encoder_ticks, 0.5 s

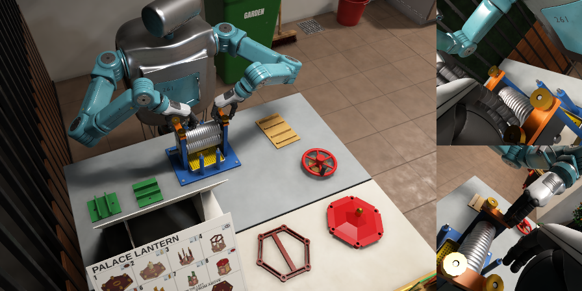R joints 90 34 -46 111 96 -91 -3, 446 -83 257, 0 0 -100, 21 98 0, 46, tips 15 16 124, 21 77 125, 4 77 125. L joints 93 34 -56 102 111 -89 -34, 443 84 234, 0 -1 -100, 26 96 -1, 21, tips 15 -26 125, 22 -61 125, 4 -63 125. Torso joints 219. Base. Camera 1345 -328 1246, -59 25 -76, 40 92 0
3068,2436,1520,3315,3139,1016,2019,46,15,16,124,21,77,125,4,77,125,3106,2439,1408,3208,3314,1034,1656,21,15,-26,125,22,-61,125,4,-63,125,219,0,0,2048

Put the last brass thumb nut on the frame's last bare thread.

3083,2444,1516,3340,3109,1019,2105,36,16,27,123,20,72,125,4,74,125,3107,2438,1408,3208,3314,1033,1657,7,15,-26,124,22,-62,126,3,-63,126,219,0,0,2048
